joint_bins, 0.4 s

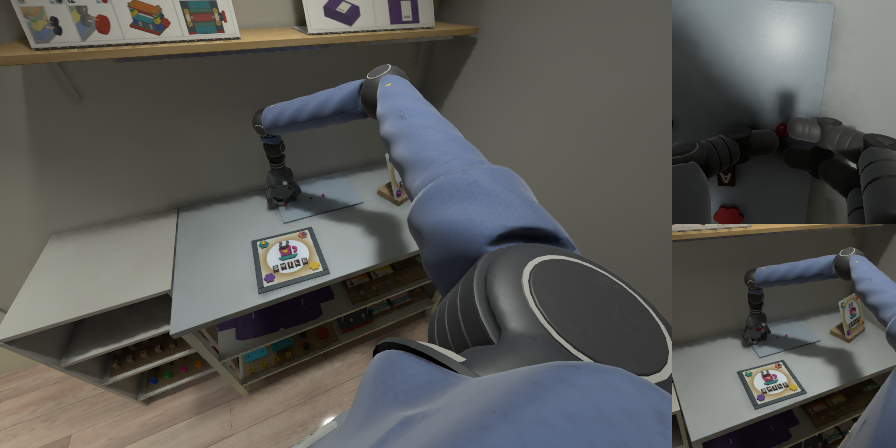R joints 96 40 -119 69 -69 13 50, 909 -457 811, -1 0 -100, 33 94 0, 5, tips 0 -17 158, 15 12 160, -15 10 159. Torso joints 679. Camera 120 -62 1499, 54 -48 -69, -66 -75 0

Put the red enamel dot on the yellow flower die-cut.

129 128 128 129 127 128 128 0 128 128 128 128 127 128 128 128 128 128
